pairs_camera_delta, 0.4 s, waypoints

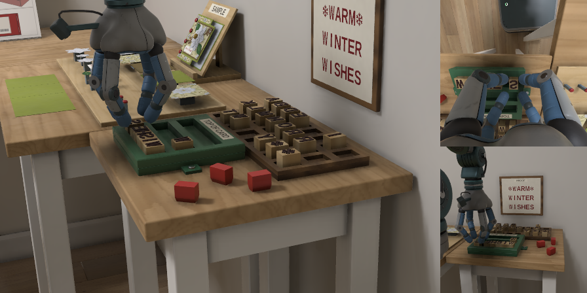R -131 -55 1043, 4 94 33, 41 -31 86, 36, tips 0 -28 158, 27 0 157, 0 27 157, -28 0 157. Base. Camera 337, -4 -94 -33

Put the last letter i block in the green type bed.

position x=+43 y=-12 z=-18 rotation rx=+0.2 ry=+0.6 rz=-0.5 grip=-17 thumb thumb_x=+0 thumb_y=+6 thumb_z=-2 index index_x=-7 index_y=+0 index_z=-2 middle middle_x=+0 middle_y=-8 middle_z=-2 ring ring_x=+8 ring_y=+0 ring_z=-2 | base forward=+0 left=+0 turn_left=+0.0
